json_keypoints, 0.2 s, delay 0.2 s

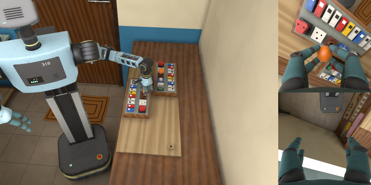R 379 -130 427, 0 0 -100, 0 100 0, 112, tips 19 -66 131, 19 66 131, -19 66 131, -19 -66 131. L 109 532 140, 1 1 -100, -99 -15 -2, 20, tips 19 18 130, 19 -18 130, -19 -18 130, -19 19 131. Base. Camera 926 226 1132, -62 20 -76, 30 95 0
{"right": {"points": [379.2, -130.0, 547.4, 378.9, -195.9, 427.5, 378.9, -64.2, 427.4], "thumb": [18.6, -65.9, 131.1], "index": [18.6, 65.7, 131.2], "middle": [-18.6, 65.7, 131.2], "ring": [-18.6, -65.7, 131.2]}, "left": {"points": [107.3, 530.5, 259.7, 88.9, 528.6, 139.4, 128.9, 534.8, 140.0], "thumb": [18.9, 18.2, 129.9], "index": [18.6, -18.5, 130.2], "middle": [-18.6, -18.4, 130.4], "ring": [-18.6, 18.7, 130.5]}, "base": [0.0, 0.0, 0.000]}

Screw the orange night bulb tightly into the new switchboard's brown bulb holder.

{"right": {"points": [379.4, -129.9, 547.3, 379.3, -195.8, 427.3, 379.3, -64.1, 427.4]}, "left": {"points": [84.7, 523.4, 252.3, 72.1, 522.5, 132.3, 97.2, 526.9, 132.3], "thumb": [18.6, 12.6, 128.3], "index": [18.6, -8.2, 126.3], "middle": [-18.6, -8.8, 127.4], "ring": [-18.6, 7.2, 126.6]}}
